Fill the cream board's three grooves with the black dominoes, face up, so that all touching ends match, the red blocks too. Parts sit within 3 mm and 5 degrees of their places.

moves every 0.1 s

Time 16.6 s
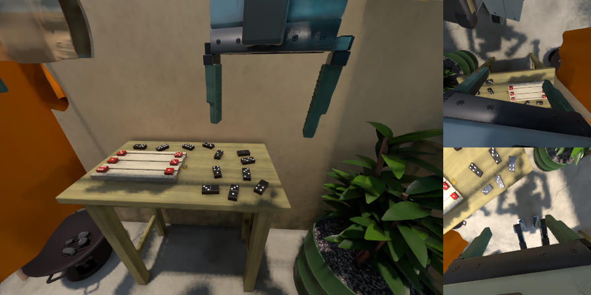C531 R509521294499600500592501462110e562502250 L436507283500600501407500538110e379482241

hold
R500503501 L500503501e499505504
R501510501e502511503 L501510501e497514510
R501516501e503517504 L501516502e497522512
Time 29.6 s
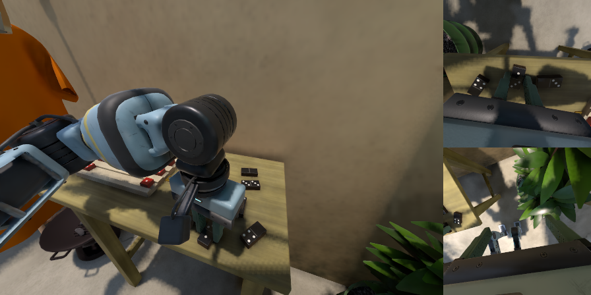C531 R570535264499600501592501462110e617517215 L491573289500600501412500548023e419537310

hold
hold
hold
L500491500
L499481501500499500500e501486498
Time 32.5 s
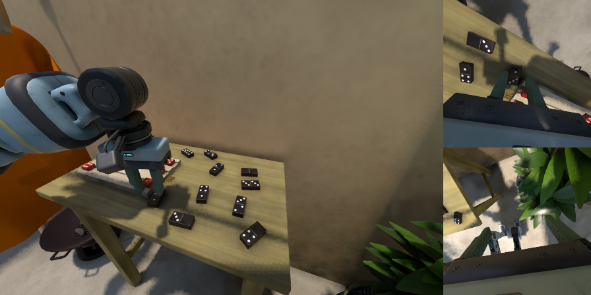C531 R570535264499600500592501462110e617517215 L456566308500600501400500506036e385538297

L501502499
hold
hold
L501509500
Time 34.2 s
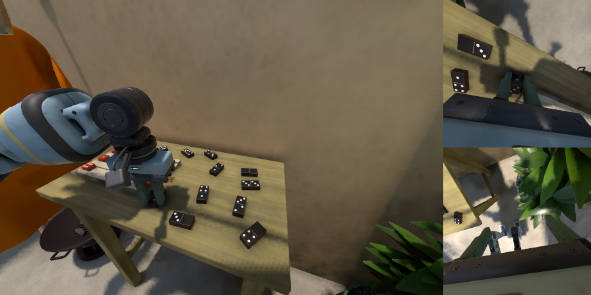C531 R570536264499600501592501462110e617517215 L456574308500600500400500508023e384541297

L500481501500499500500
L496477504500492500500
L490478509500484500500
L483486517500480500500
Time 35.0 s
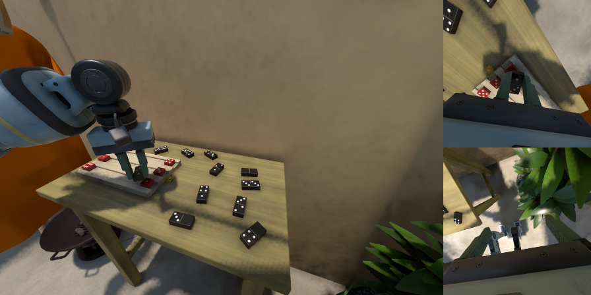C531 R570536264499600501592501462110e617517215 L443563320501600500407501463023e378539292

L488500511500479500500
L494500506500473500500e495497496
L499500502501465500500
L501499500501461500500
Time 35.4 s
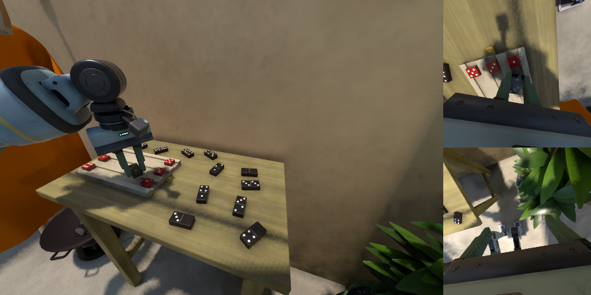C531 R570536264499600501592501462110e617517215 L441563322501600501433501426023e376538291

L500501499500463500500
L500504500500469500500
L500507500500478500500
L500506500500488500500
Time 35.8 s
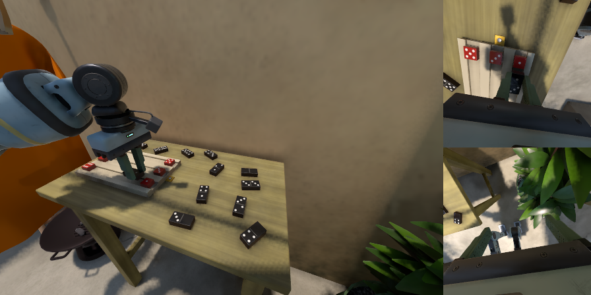C531 R570536264499600501592501462110e617517215 L441565322501600501468501405023e376538291

hold
hold
hold
L500504500499500500504
L500507500
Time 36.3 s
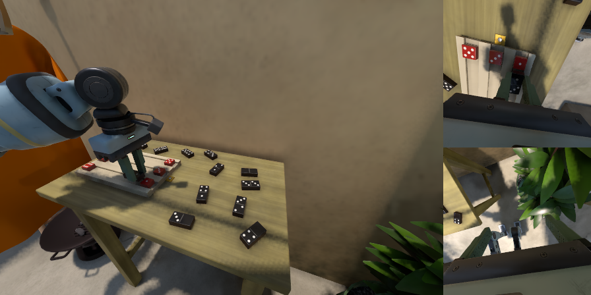C531 R570535264499600501592501462110e617517215 L441566322501600500469501405023e376539291

L500509500
L501508499
L502507499
L502505499
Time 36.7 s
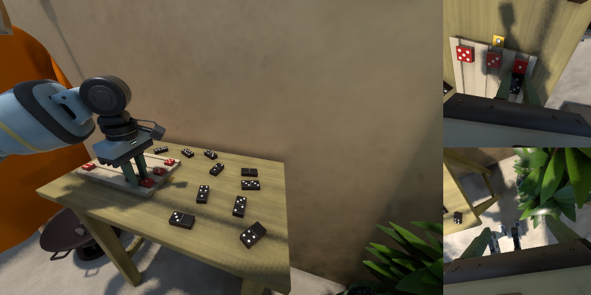C531 R570536264499600501592501462110e617517215 L441570322501600500469500405023e376540290

hold
L501501500
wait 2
L500501500500500500510
L500501500500500500509
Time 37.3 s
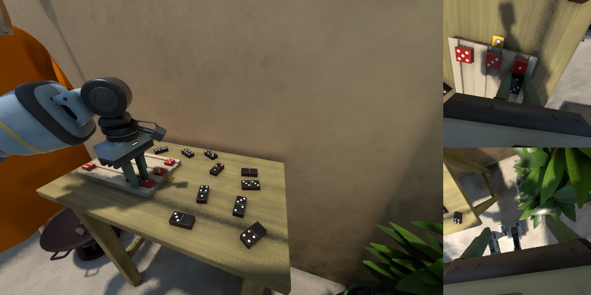C531 R570536264499600501592501462110e617517215 L441571322501600500469500405028e376540291

hold
hold
L500495500
L500487500e502492501
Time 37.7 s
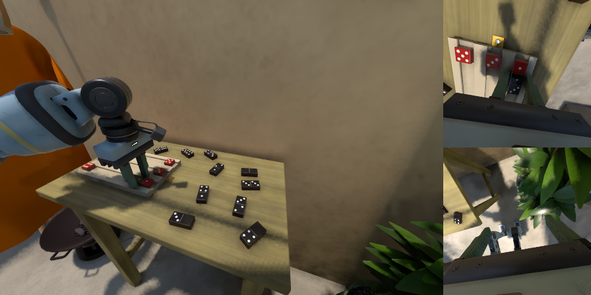C531 R570536264499600501592501462110e617517215 L441571322501600500469500405032e376540291

L507485499500504500512
L519489496500512500500
L533494494500518500500
L546498491500520500500
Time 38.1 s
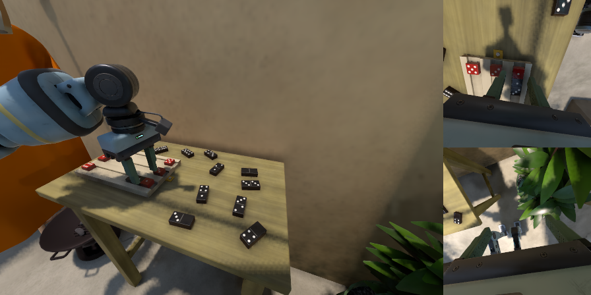C531 R570535264500600500592501462110e617517215 L449565321501600500455500411044e382537295

L553500489500520500500
L555501489500519500500e542494522
L552501490500519500500e542491518
L547500490500519500500e541495515
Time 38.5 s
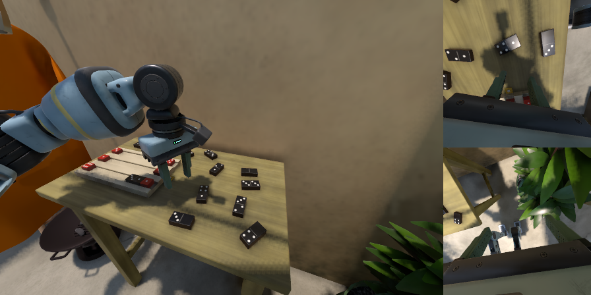C531 R570535264500600500592501462110e617517215 L470565317500600500433500425044e400534305

L537500492501519499500e532498510
L526501495500520499500e522498506
L514500497500522500500e512492502
L506500499500525500500e503494500
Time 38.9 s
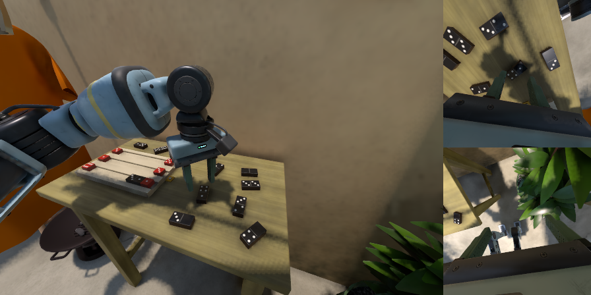C531 R570535264500600500592501462110e617517215 L484565314500600500412500453044e411532308

L501499500500528499500e498497499
L499500500500530499500
L499503500500528500500
L500506501500523501500
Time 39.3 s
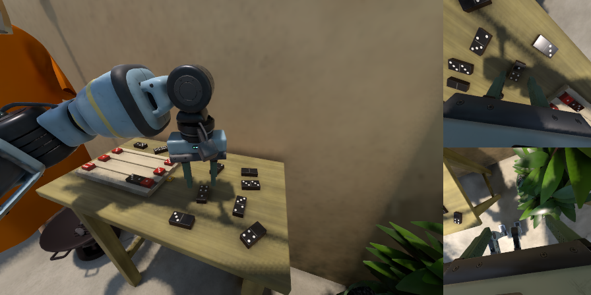C531 R570535264499600501592501462110e617517215 L484565314501600501401501489044e411533308

L500506500500516500500
L500503500
L500501500500501500500
hold
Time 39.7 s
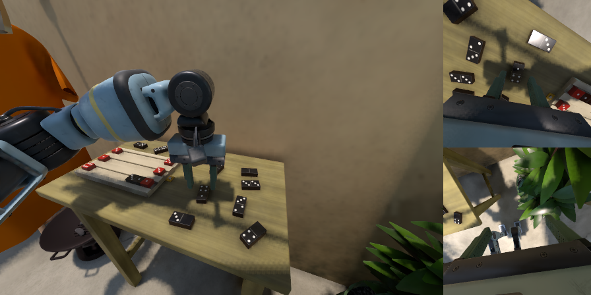C531 R570535264499600501592501462110e617517215 L485567314501600501400501508044e411534308

L500500500
L500504500
L500512501
L500516501
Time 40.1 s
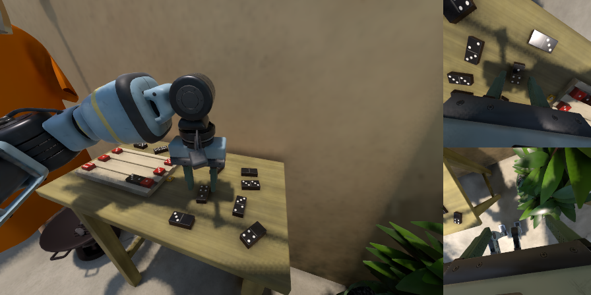C531 R570535264499600501592501462110e617517215 L485569314500600501400500507044e411535308

L500513500
L500507500
L500503500
hold
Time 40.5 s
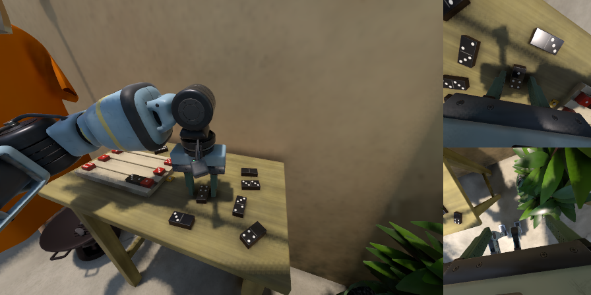C531 R570535264499600501592501462110e617517215 L485573314500600501400500507044e410537308

L500500500500500500460
L500500500500500500460
L500501500500500500460
L500501500500500500473
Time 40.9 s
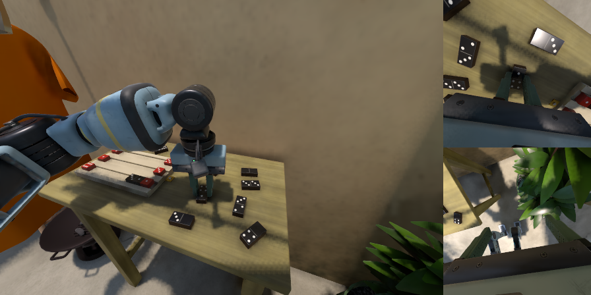C531 R570535264499600501592501462110e617517215 L485573314500600501400500507023e410537308

hold
hold
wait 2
L500491500
L499481500500502500500
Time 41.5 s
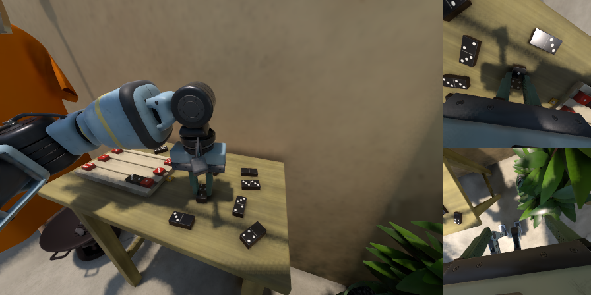C531 R570535264499600500592501462110e617517215 L485571314501600500400500508023e410537308

L496476502500508500500
L491478504500515500500
L483487507500518500500e488495496
L477495510500519500500e480498494
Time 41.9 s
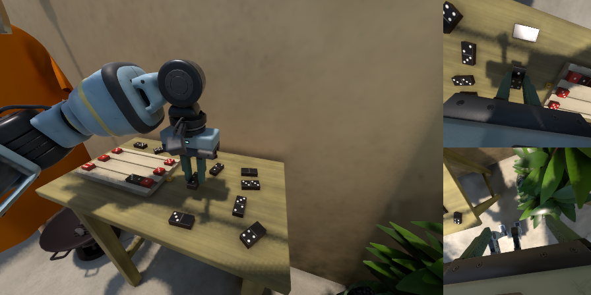C531 R570535264499600501592501462110e617517215 L479563316501600501405500530023e408533307

L472499512500519500500e474496491
L469500513500519500500e472495489
L469500513500519501500
L469500514500519501500
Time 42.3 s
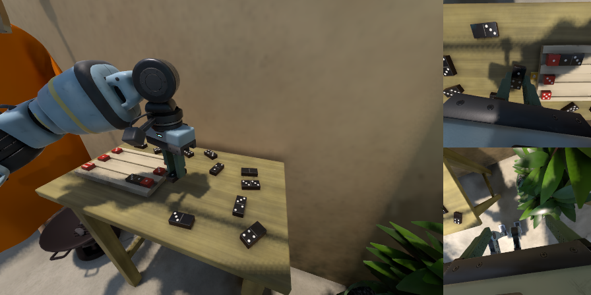C531 R570535264499600501592501462110e617517215 L466563322500600501417500556023e397532303

L468500514500519500500
L468500513500519500500
L469499513500519500500
L469500513500519501500
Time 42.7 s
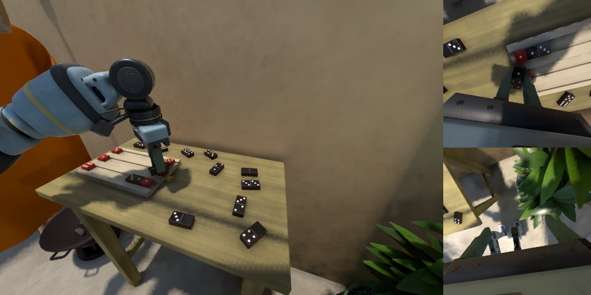C531 R570535264499600501592501462110e617517215 L452563327501600501436500577023e387536299

L468500513500519501500
L469500513500519500500e482502488
L469499514500519500500e485500489
L469499514500519500500e485502489
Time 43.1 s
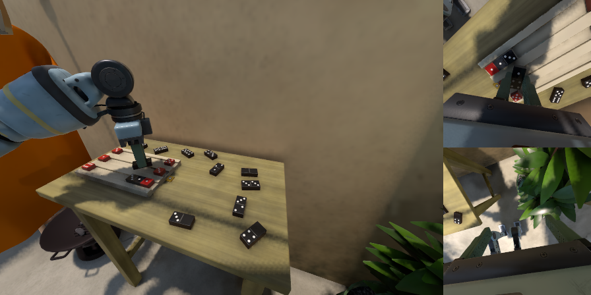C531 R570535264499600501592501462110e617517215 L438563333501600500461500592023e380537294

L469500513500520500500e487503490
L469500513500520501500e489503491
L469499513500519501500e488502490
L469500513500519500500
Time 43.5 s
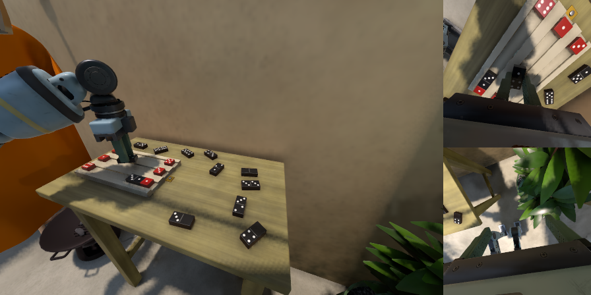C531 R570535264499600501592501462110e617516215 L425563339501600500489500599023e375538290

L469500514500519500500
L469500513500519500500
L472501511500519500500
L475503510501519500500
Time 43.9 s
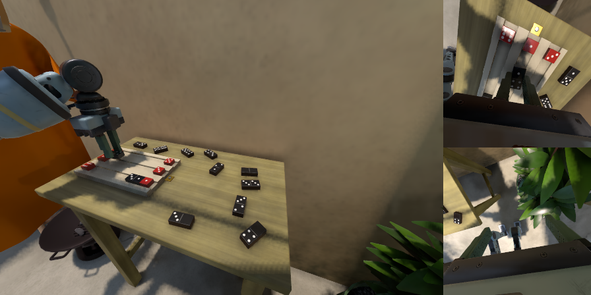C531 R570535264499600501592501462110e617517215 L413563343501600500514500599023e372539286

L482505508501515500500
L489505505500511501500
L495504502500506501500
L499502501500502500500
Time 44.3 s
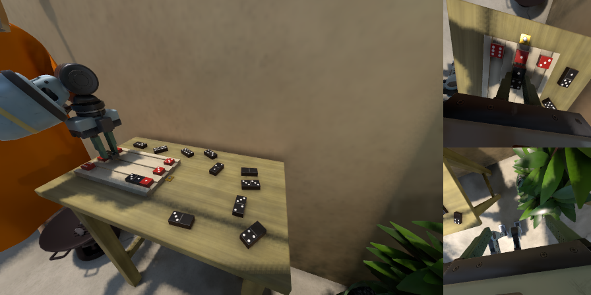C531 R570535264499600501592501462110e617517215 L408565346500600501531499595023e370540285

L500500500
hold
L500500500500500500504
L500504500
L500507499
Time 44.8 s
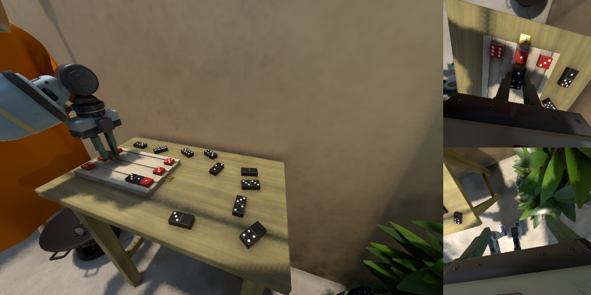C531 R570535264499600501592501462110e617517215 L407566346501600501531499595023e370540285

L500509499
L500508500500500499500
L499507501
L498505501
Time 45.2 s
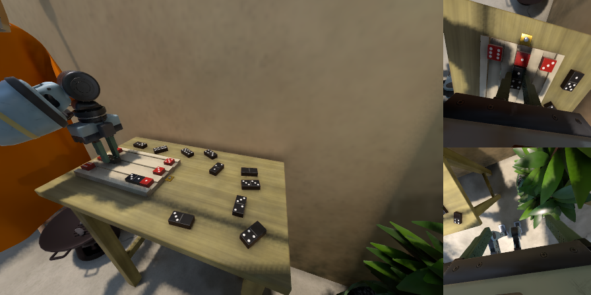C531 R570535264499600501592501462110e617517215 L407569346501600501531499595023e369541284

L499503500
hold
hold
hold
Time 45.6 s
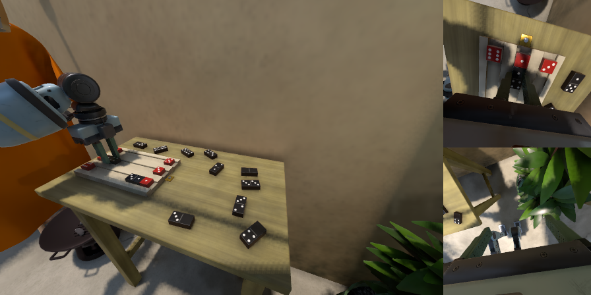C531 R570535264499600501592501462110e617517215 L407570346501600501531499595023e369541284

L499500500500500500510
L499500500500500500509
hold
hold
L500496500
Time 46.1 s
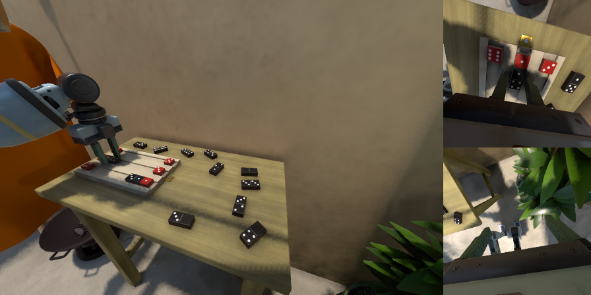C531 R570535264499600501592501462110e617517215 L407570346501600501531499595032e369541284

L500488500
L503485507500500500512
L506489518500501500500e514491513
L509495532500502500500
